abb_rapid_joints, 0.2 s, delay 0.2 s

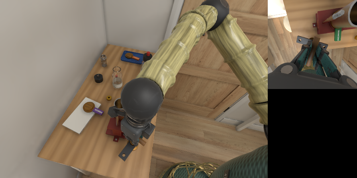R joints 117 24 85 116 115 86 -85, 543 77 171, 0 -1 -100, -9 -100 1, 15. Torso joints 457. Camera 489 228 628, 28 -56 -78, -85 -52 7
MoveAbsJ [117.3,24.2,85.1,115.9,115.4,85.6,-85.0], vmax, fine, tool0;
g_MoveTo 14.7;
Set_torso [457.0];

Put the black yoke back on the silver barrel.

MoveAbsJ [120.7,27.1,90.2,109.0,120.3,94.5,-101.7], vmax, fine, tool0;
g_MoveTo 0.0;
